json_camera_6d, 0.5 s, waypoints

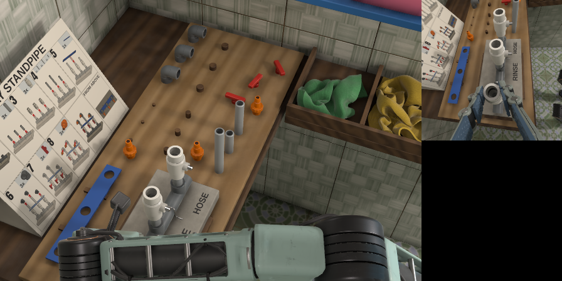R -159 182 1063, 5 6 100, 100 6 -5, 31. Base. Camera 1156, 0 -63 -78
{"arm": {"position": [-0.159, 0.182, 1.063], "rotation": [0.067, -0.996, 0.055, 0.997, 0.065, -0.051], "gripper": 0.031}, "base": [0.000, 0.000, 0.000]}

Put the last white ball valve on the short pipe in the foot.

{"arm": {"position": [-0.160, 0.183, 1.064], "rotation": [0.062, -0.996, 0.056, 0.997, 0.059, -0.058], "gripper": 0.050}, "base": [0.000, 0.000, 0.000]}
